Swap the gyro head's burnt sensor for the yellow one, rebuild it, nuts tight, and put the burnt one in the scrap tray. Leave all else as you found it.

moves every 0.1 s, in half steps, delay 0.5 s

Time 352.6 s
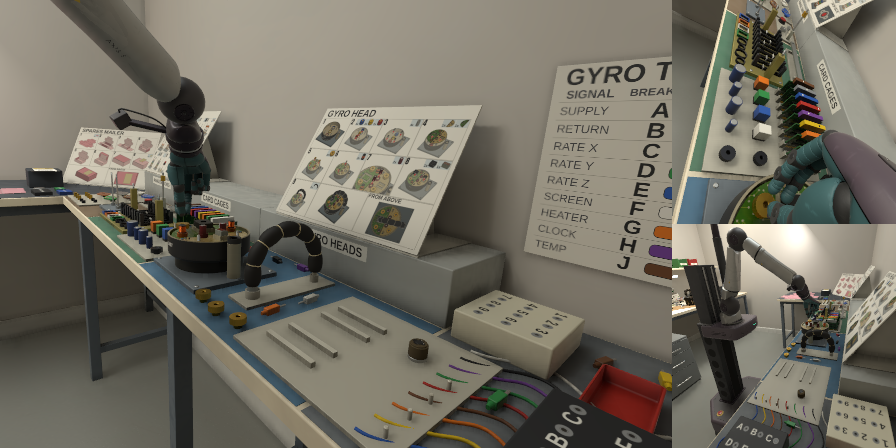C513 R423542444501600499465501594004t515538625i524557625m506557625r490540566l479539559e403438357

R500532500496360498500
R500532498496418498500
R500526496496510498500
R502514494498588498500
R502510494500628498500i500500501
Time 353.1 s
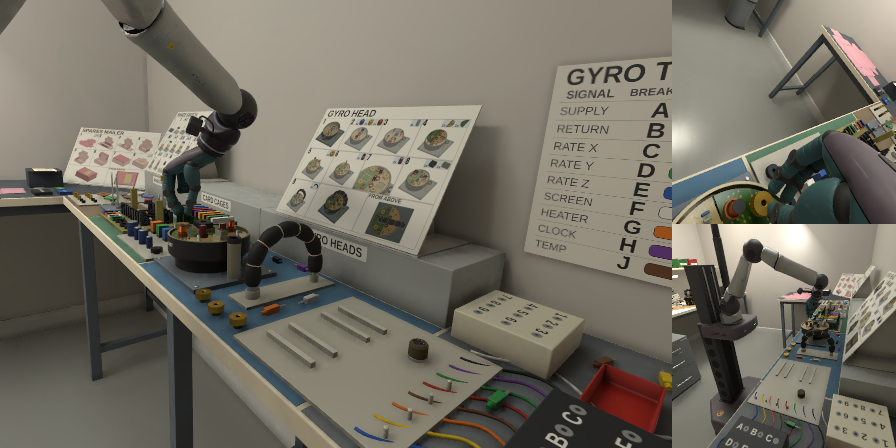C513 R424542445500600502401500514004t515538625i524557625m506557625r490540566l479539559e421453370

R502510496500640500500i500501501
R502510496500644500500
R502510496500644500500i500503502e436426430
R502510494498644500500i500504502e418430440
R502510494498644500500i500505502m500502501e407436453
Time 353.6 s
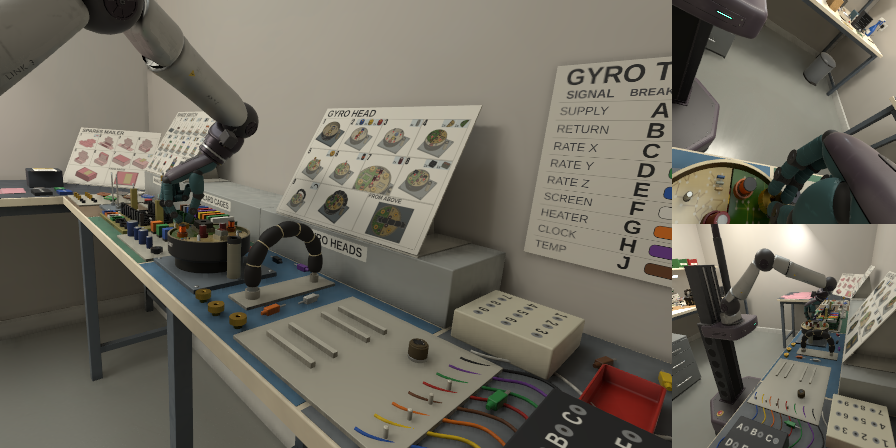C513 R423546445500600501402500478003t515538625i524555624m506556625r490540566l479539559e424460378

R500512494498644500500i501506502
R500510494500626498500i501507502
R500510494500598498500i501508502
R500512494500572498500i502509502
R500512494500560500500m501501501
